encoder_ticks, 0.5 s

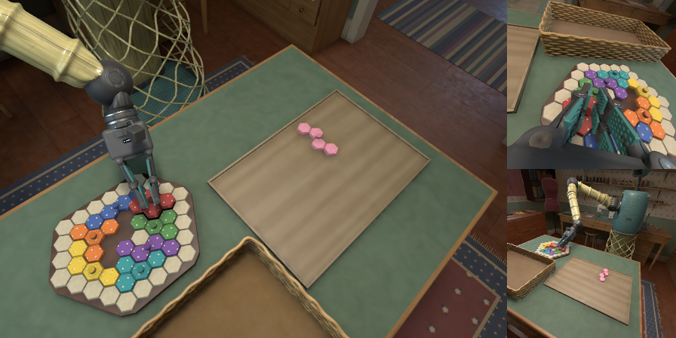R joints 127 56 22 111 29 48 114, 800 -509 73, 72 -32 -62, -42 -91 -2, 13. Torso joints 604. Camera 1124 -614 676, -31 43 -85, 74 67 7
3497,2680,2293,3308,2382,2597,3343,13,604

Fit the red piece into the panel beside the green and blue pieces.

3510,2674,2286,3298,2432,2567,3317,3,604
